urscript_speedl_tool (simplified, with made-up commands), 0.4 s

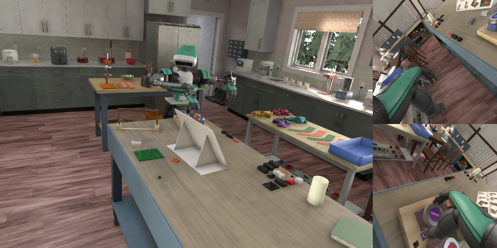R 114 674 2194, -2 100 -1, 82 1 -57, 69, tips 15 5 125, 23 88 126, 6 89 126, -10 40 65, -22 39 57. L 444 577 2358, 0 100 1, -42 -1 91, 61, tips 15 -9 124, 24 -84 125, 6 -85 125, -10 -40 66, -22 -39 59. Base. Camera 770, 3 34 94, 100 -8 0

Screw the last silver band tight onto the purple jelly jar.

right: speedl(in_tool([-0.002, 0.001, -0.001, 0.00, 0.00, -1.72]), a=5)
right: rq_move(74)
right: set_thumb([0.000, 0.000, 0.000])
right: set_index([0.000, 0.000, 0.000])
right: set_middle([0.000, 0.000, 0.000])
right: set_ring([0.000, 0.000, 0.000])
right: set_little([0.000, 0.000, 0.005])
left: speedl(in_tool([0.000, 0.000, 0.000, 0.00, 0.00, 0.00]), a=5)
left: rq_move(93)
left: set_thumb([0.000, 0.000, 0.000])
left: set_index([0.000, 0.000, 0.000])
left: set_middle([0.000, 0.000, 0.000])
left: set_ring([0.000, 0.000, 0.000])
left: set_little([0.000, 0.000, 0.000])
set_base([0.000, 0.000, 0.000])
